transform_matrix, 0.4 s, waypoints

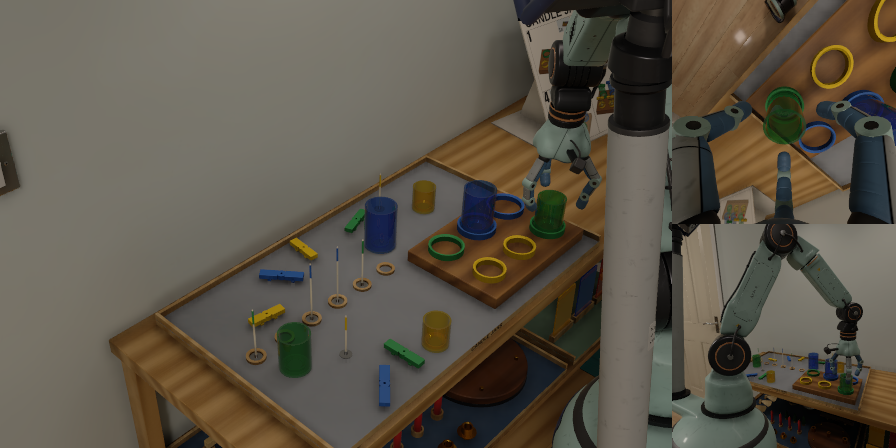R 296 -283 110, 0 0 -100, 95 31 0, 82, tips 0 -49 146, 43 25 146, -42 24 147. Base. Camera -315 882 948, 57 -58 -58, -72 -70 -1
matrix: -0.307 0.952 0.004 0.296 0.952 0.307 -0.004 -0.283 -0.005 0.002 -1.000 0.110; gripper: 0.082; thumb: 0.000 -0.049 0.146; index: 0.043 0.025 0.146; middle: -0.042 0.024 0.147
base: 0.000 0.000 0.000

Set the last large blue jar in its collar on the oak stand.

matrix: -0.306 0.952 0.003 0.343 0.952 0.306 -0.004 -0.233 -0.005 0.002 -1.000 0.154; thumb: 0.000 -0.050 0.146; index: 0.044 0.026 0.146
